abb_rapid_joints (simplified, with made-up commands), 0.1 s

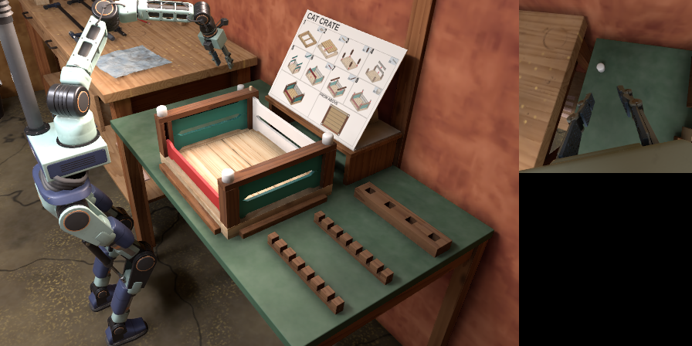R joints 134 -55 107 78 76 66 -58, 713 136 203, 43 22 -87, 46 -89 0, 54. Torso joints 363. Base. Camera -226 -1555 1001, 45 68 -58, 83 -55 0
MoveAbsJ [133.8,-54.9,106.9,78.2,76.5,66.4,-58.2], v10, fine, tool0;
g_MoveTo 54.1;
Set_torso [363.1];
Set_base [0.0,0.0,0.0];

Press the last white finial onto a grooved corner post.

MoveAbsJ [134.2,-63.5,109.4,72.7,82.6,56.0,-47.8], v500, fine, tool0;
Set_base [0.0,-0.1,0.0];
